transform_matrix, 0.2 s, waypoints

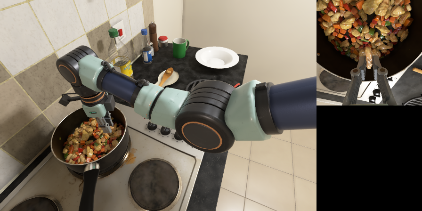R 584 -29 100, 0 0 -100, 39 -92 0, 14. Base. Camera 265 191 537, 34 -61 -72, -90 -43 -6
matrix: 0.919 0.393 0.004 0.584 0.393 -0.919 -0.003 -0.029 0.002 0.005 -1.000 0.100; gripper: 0.014
base: 0.000 0.000 0.000

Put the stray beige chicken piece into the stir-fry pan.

matrix: 0.898 0.441 0.004 0.589 0.441 -0.898 -0.003 -0.022 0.002 0.005 -1.000 0.064; gripper: 0.013
